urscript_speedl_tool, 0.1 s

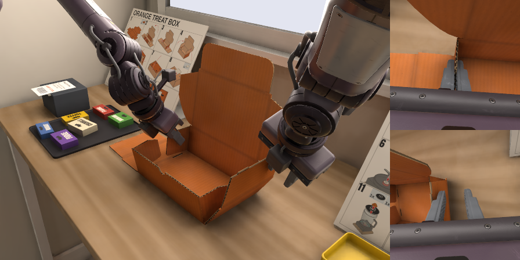R 157 360 520, 1 86 51, 60 41 -69, 30. L -41 424 753, 44 81 39, 66 0 -75, 2. Base. Camera 471, 0 47 88, 100 0 0

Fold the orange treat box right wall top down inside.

speedl(in_tool([-0.033, -0.063, 0.087, 0.00, 0.00, 0.00]), a=5) # right
rq_move(144) # right
speedl(in_tool([-0.015, 0.003, 0.010, -0.02, 0.20, 0.04]), a=5) # left
rq_move(255) # left
set_base([0.000, 0.000, 0.00])
